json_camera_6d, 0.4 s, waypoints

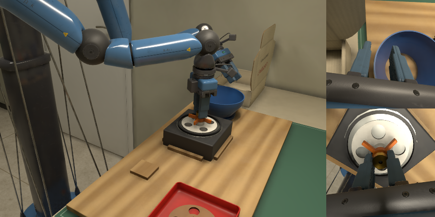R 120 11 931, -2 89 46, 34 43 -83, 25. L 282 -121 1148, 52 84 -14, -69 32 -65, 35. Base. Camera 557, 2 -89 -46
{"right": {"position": [0.120, 0.011, 0.931], "rotation": [0.941, -0.136, 0.310, 0.338, 0.435, -0.835], "gripper": 0.025}, "left": {"position": [0.282, -0.121, 1.148], "rotation": [0.503, -0.442, -0.743, -0.687, 0.317, -0.653], "gripper": 0.035}, "base": [0.000, 0.000, 0.000]}

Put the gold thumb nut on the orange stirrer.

{"right": {"position": [0.119, 0.011, 0.931], "rotation": [0.941, -0.137, 0.311, 0.339, 0.435, -0.834], "gripper": 0.036}, "left": {"position": [0.282, -0.121, 1.149], "rotation": [0.502, -0.442, -0.743, -0.687, 0.318, -0.653], "gripper": 0.035}, "base": [0.000, 0.000, 0.000]}
